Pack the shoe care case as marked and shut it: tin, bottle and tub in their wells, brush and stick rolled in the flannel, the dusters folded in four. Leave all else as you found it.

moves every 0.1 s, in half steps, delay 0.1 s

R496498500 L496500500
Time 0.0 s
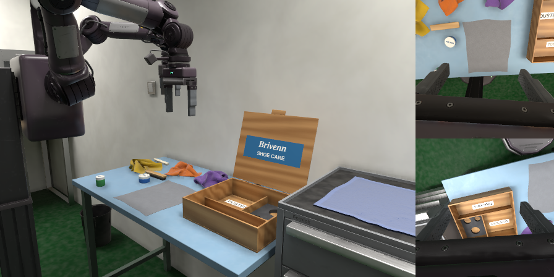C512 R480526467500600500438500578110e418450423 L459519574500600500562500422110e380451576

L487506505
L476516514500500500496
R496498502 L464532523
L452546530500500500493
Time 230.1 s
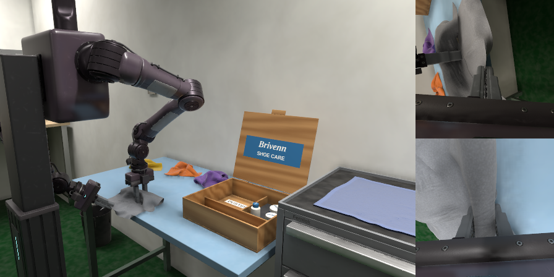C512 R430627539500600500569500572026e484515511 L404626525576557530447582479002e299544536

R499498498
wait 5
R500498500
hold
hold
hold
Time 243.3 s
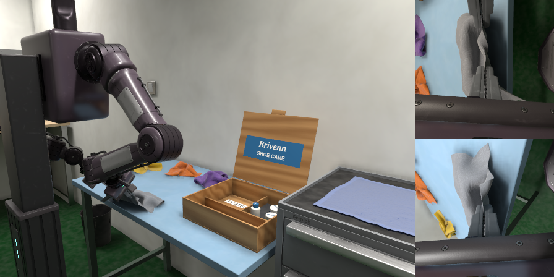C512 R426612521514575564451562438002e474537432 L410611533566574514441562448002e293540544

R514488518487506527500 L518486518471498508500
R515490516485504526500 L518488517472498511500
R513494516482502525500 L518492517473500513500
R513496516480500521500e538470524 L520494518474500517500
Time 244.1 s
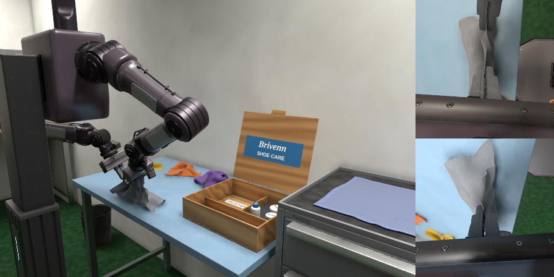C512 R433609529489589544433526430002e487525438 L418607541550586486434527430002e303548552

R512500513477500522500 L514500514479502522500e603552521
R512504513477500522500 L515504516477500522500e603540542
R512506513476500521500 L514508514474502521500e596522567
R509508511476498521500 L515512509474502521500e580500597
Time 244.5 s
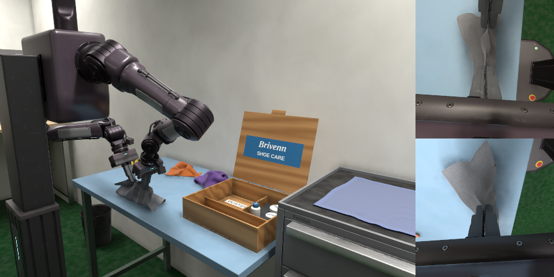C512 R436609532474592529431503428002e490527448 L422608545536589472432505427002e323558556

R509510511478498520500 L513514510477502522500e567480611
R509512511478500520500 L510518513477500522500e561472598
R511514511478500520500 L510520513477500522500e559472577
R509516511480500519500 L508524510480500519500e557476555
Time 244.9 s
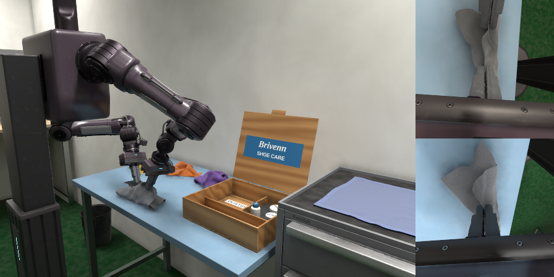C512 R439612535458590511433477429002e491531462 L425612549519587454433477429002e341554581

R508518510483500516500 L506526509483500516500e549482536
R505516507487500512500 L504522505486500512500e541488522
R502512504490500508500 L503516503490500508500e531490513
R500506500495500504500 L500508500495500504500e520494507
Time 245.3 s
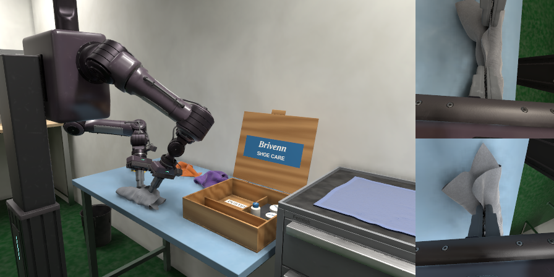C512 R441616537448585500436461433002e490533470 L427617551509582443437461433002e349551587

hold
L497500499
hold
hold
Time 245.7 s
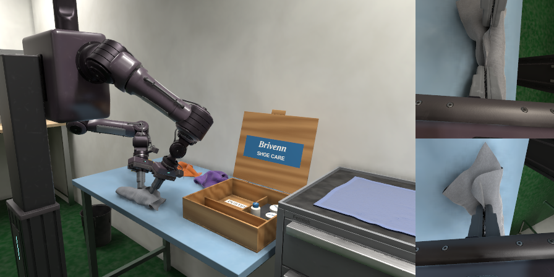C512 R441617537447585499437460434002e490533470 L427618551508581442437459434002e350550587

hold
hold
L498498501
hold
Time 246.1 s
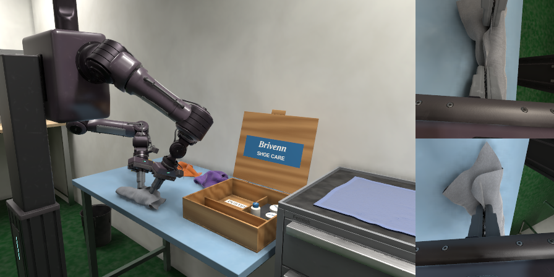C512 R442617537447585499437460434002e490533470 L427618551508581442437459434002e350550587

hold
hold
R500500500 L498504501
R501504502 L501508502e508494510
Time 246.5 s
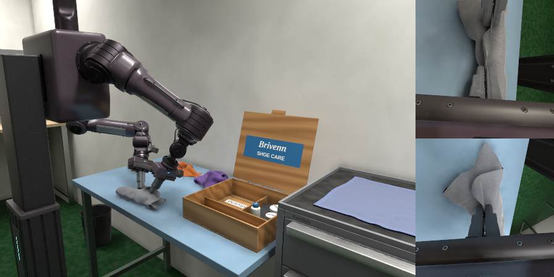C512 R441617537447585499437460434002e490533470 L427618551508581442437459434002e350550588

R501506502 L501508502e510490513
R501504502500500500513 L502508504501500502513e509490511
R503502501 L501506502e511492511
R503502501 L503504503e509492511
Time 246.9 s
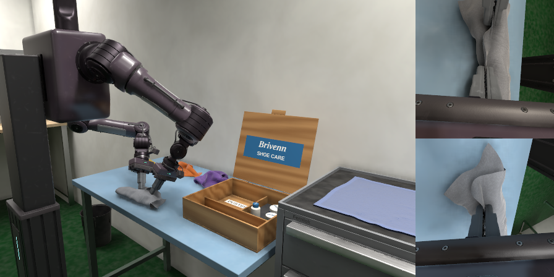C512 R442618538447585499437460434002e489533471 L428620552508581442437459434002e351548590

R503502503 L502502504e508492510
R503502503 L502502504e508492510
R501500502 Le507494506
hold
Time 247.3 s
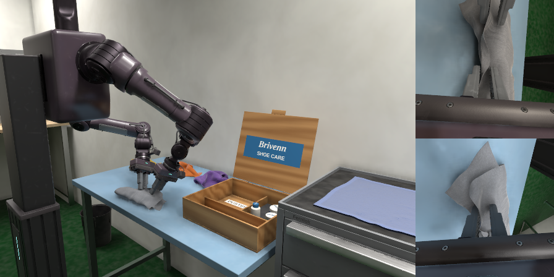C512 R443619539447585499437460434015e489533472 L429621553508581442437459434015e352547592

L499498498
hold
hold
hold
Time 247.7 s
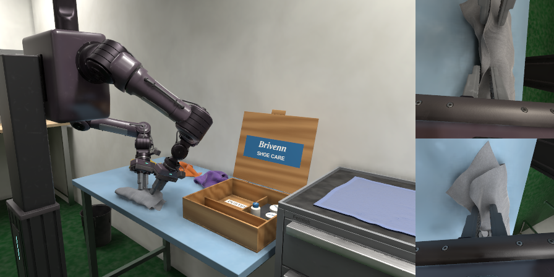C512 R443619539447585499437460434015e489533472 L429621553508581442437459434015e353547592

hold
hold
hold
R497498497
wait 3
R507492501 L501488508e505488513
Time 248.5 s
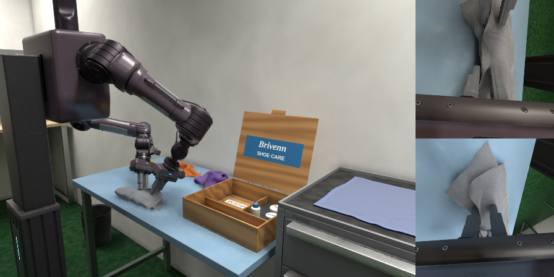C512 R443619539447585499437460434015e489533472 L429621553508581442437459434015e353547592

R516484502500500500503 L503478518501500497506e506478526
R521474504e513480506 L499468529502500495500e495470535
R521466504500500500512e520472507 L489462531503498492518e476466538
R510462503501498491500e517472506 L472462531504498483500e440460539
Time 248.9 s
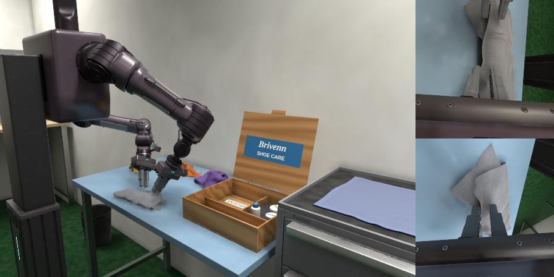C512 R447614540447585499437460434017e492529472 L429615558510582443436461433021e350541599

R496464500503496481512e515474505 L453468528507496475515e406460529
R483466500504496477500e513478510 L443472525508496473500
R476470499503494475509e510480520 L440476522508496473512
R472474501501494476500e508480531 L440484527507496474500
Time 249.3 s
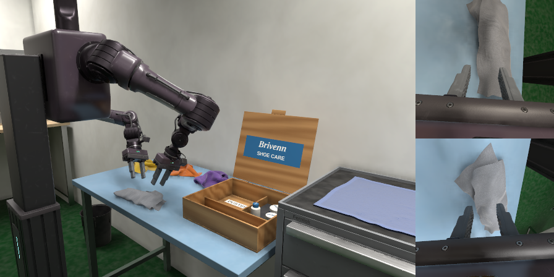C512 R446608540457590499434468432036e495525472 L421609564524582448433475430044e333534603

R470480501502496478509e506478541 L440494529505498474514
R471488503502496478500e502480549 L442504528502498478500
R471496503501496476508e497484557 L442510528499498481513
R470500501501498476500e490484567 L442516528498500484500
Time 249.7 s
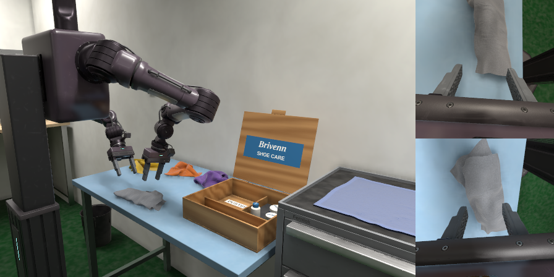C512 R439603541476597499432483429061e496520484 L406608571541577451431491428076e309520601

R468500502501498476507e486482572 L444524527498500486509
R471502503502498478500e481480575 L451526522498498486500
R476504503501498482503e478478569 L458524519499498487504
R481502501501498487500e479484554 L471520514499500492500
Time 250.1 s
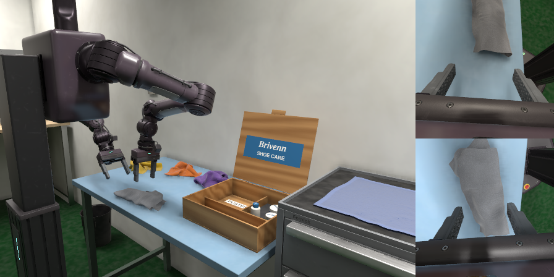C512 R433604542492600500431495428070e493517496 L395612576549572451431498428091e303515600

R487502499501500491500e485490536 L483514507500500496500
R495502498500500496500 L492508501
L497502497500500500500
R498498496
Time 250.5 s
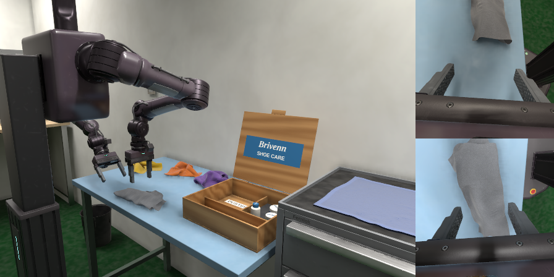C512 R430604543500600501431500427073e490514504 L391616579553569451431501428095e302514599

hold
hold
hold
hold
L502498495
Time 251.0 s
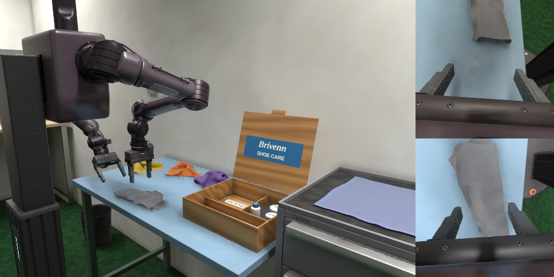C512 R430604543500600500431500427073e489514505 L391616579552569450431500428095e302514599

hold
hold
hold
R494518491500494500508e494496511
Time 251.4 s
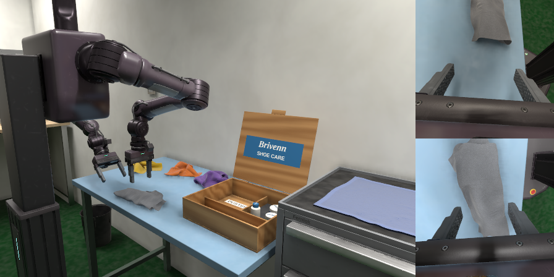C512 R430604542500600500431500427073e490514505 L391616578552569450431500428095e302514599

R488536487499488498516e490496519
R488540486499484498500e487504516
R488536486500486500500e491512506
R494522490500492500500e494510502
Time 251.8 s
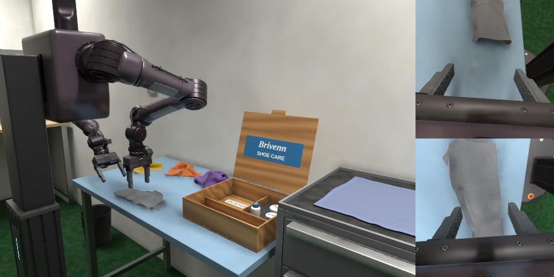C512 R428612540501600500438500421086e487515508 L391616578552569450431500428095e302514599

R497506493e497502503
hold
R499500498
hold
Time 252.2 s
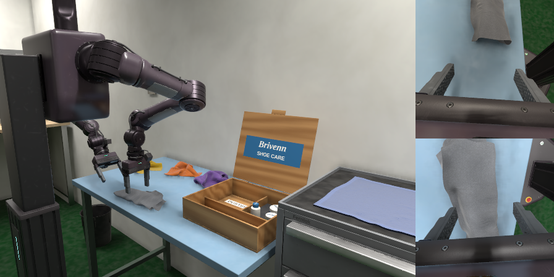C512 R427614539501600500440500420089e487515508 L391616578552569450431500428095e302514599

hold
hold
R501498497
hold
R503498497
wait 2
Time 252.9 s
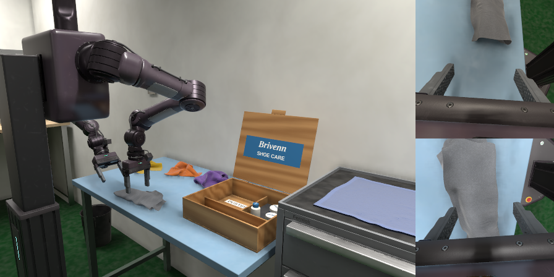C512 R427614539500600500440500420089e487515508 L391616578552569450431500428095e302514599

hold
R499502498
R499506498
R499508498501500502500
R500510500
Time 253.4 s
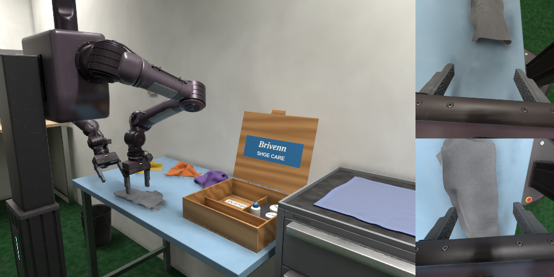C512 R427615540500600500440500420089e487516508 L391616578552569450431500428095e302514599

R500510500
R500510500
R501510502500498500500
R503510501
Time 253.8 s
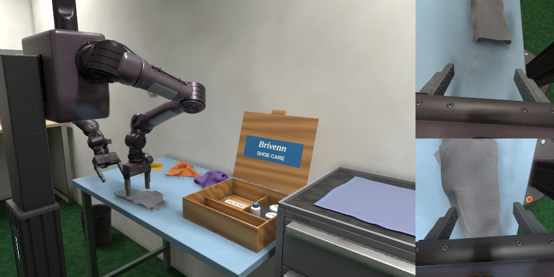C512 R427617540500600500440500420089e487517507 L391616578552569450431500428095e302514599

R502508499
R502508499
R503510501
R503510503
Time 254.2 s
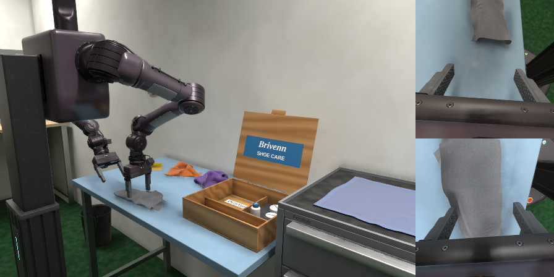C512 R428620541500600500441499419089e486518507 L391616578552569450431500428095e302514599

R503508503
R503508501
R503510501
R502510499
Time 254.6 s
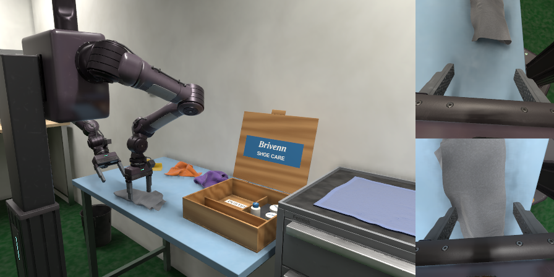C512 R429622542500600500441499419089e485519508 L391616578552569450431500428095e302514599

R502510499
R502510499
R501510497
R499510498
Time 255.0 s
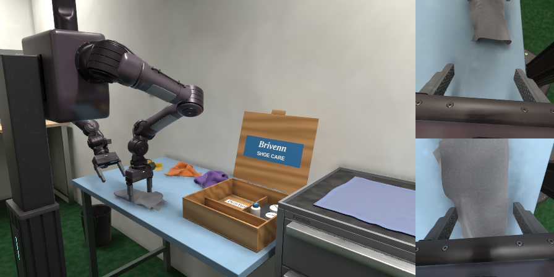C512 R429624542500600499441499419089e485520507 L391616578552569450431500428095e302514599

R500508500
R500508500
R501510497
R501508497
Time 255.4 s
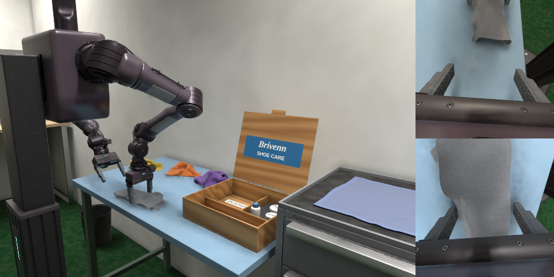C512 R429626543500600500441499419089e484521507 L391616578552569450431500428095e302514599

hold
R498500496
hold
hold
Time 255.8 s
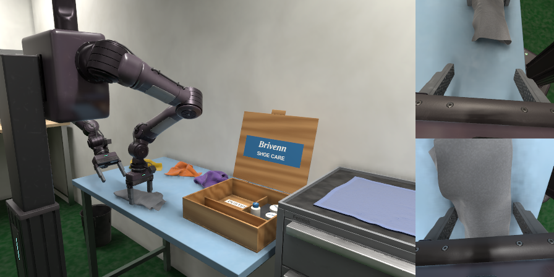C512 R429627542500600500441499419089e484521507 L391616578552569450431500428095e302514599

R503500501500500500490
R503500503500500500478
R504500505
R506500504502500499490
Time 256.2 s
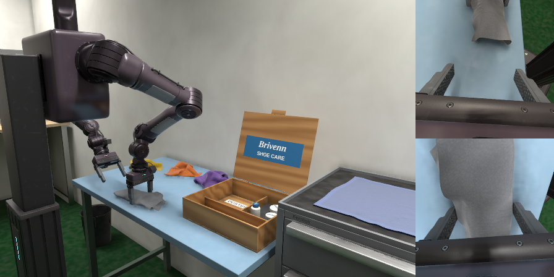C512 R429628543500600499441499419089e484521508 L391616578552569450431500428095e302514599

R506500504503500501490
R503498503501500502490
R503498501500500500490
R500500500500500500490
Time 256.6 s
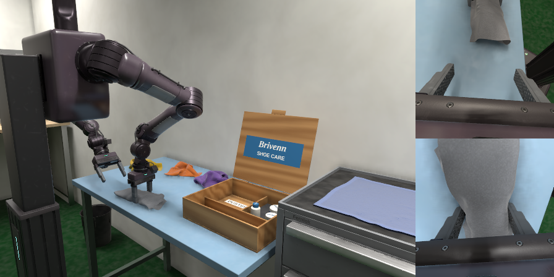C512 R430628544499600500441500419073e484521507 L391616578552569450431500428095e302514599

R499500498500500500490
R498498496500500500490
R501498497500500500490
R502500499500500500490
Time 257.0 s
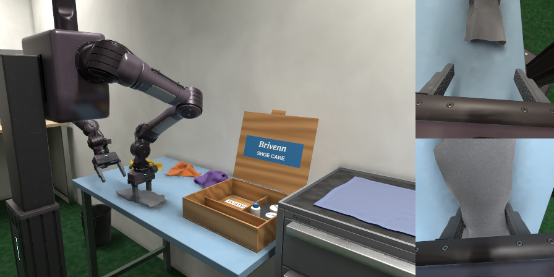C512 R430628545499600500441499419066e484521507 L391616578552569450431500428095e302514599

R502500499500500500490
R499498498500500500490
R500500496500500500490
R499500498500500500460
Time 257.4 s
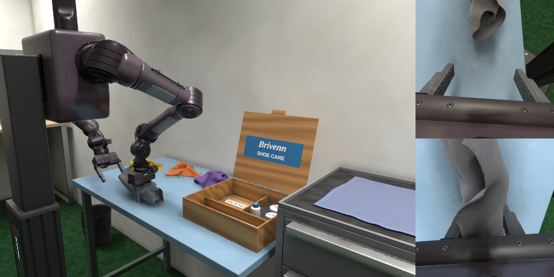C512 R430628545500600500441500419048e484521508 L391616578552569450431500428095e302514599

R499498498500500500490
R501500497500500500490
R501500497500500500490
R499498498500500500490
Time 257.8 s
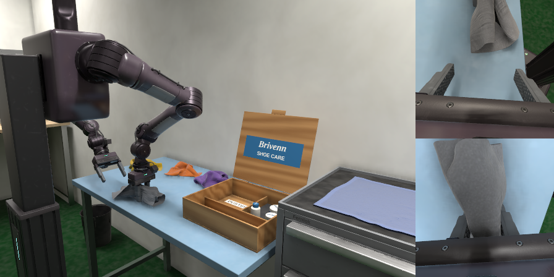C512 R431628545500600500441499419037e484521508 L391616578552569450431500428095e302514599

R499498498
hold
hold
hold
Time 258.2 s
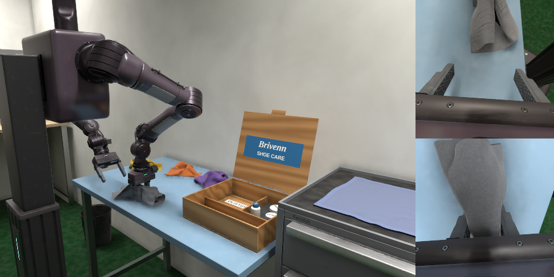C512 R430628545500600500441499419037e484521508 L391616578552569450431500428095e302514599

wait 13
R501496497
R500490496
R500484496
R501480497
R503478497
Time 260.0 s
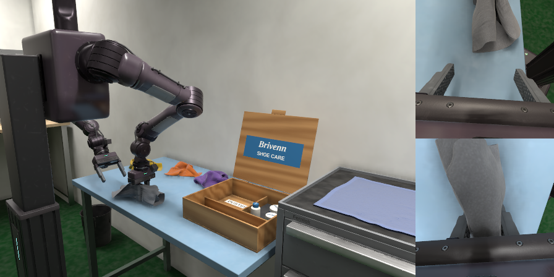C512 R430626545500600500441499419037e485520507 L391616578552569450431500428095e302514599

R503476497e508482503
R500478496
R500480496
R500484496
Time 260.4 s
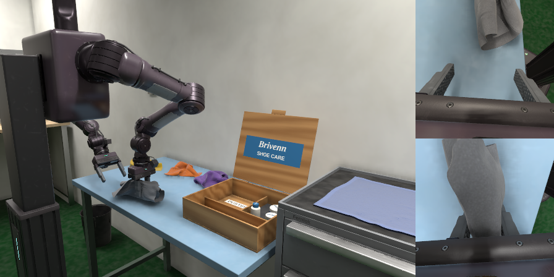C512 R431621544500600500441500419037e486517508 L391616578552569450431500428095e302514599

R501490497
R499494498
hold
hold
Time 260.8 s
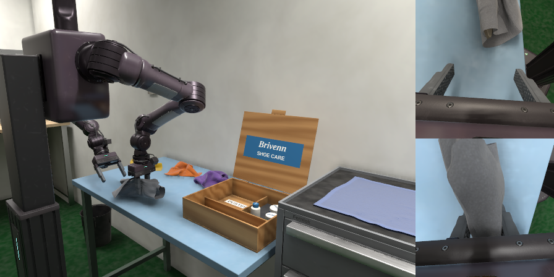C512 R431619544500600500441499419037e487516508 L391616578552569450431500428095e302514599

hold
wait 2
R498500496
hold
hold
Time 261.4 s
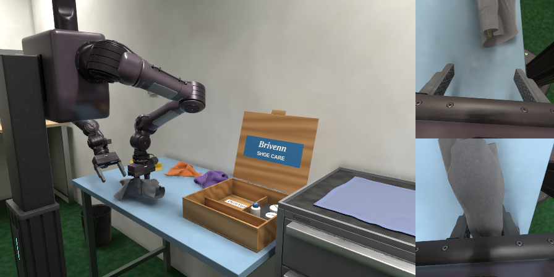C512 R431619544500600500441499419037e487516508 L391616578552569450431500428095e302514599

hold
L504502490499496498465
L511506478497492497460
L517510467495490493460
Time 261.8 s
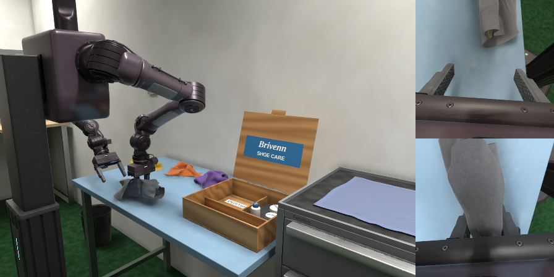C512 R431619544500600500441499419037e486517508 L392616577554568451433500426095e302515598

L525514460494486491460
L530518458493486492500
L534520460495486493460
L535520464498492496460
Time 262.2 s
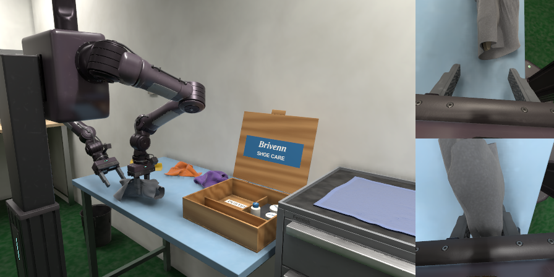C512 R431619544500600500441499419037e486517508 L397620570561563453439500421069e302520596

L534520467499498498460
L527516476500500500460
L518510486500500500460
L508502493
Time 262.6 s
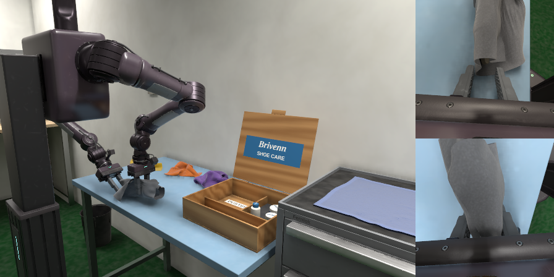C512 R431619544500600500441499419037e486517508 L404624563564562454442500419019e306528593

hold
hold
hold
hold
L502500499500500500518
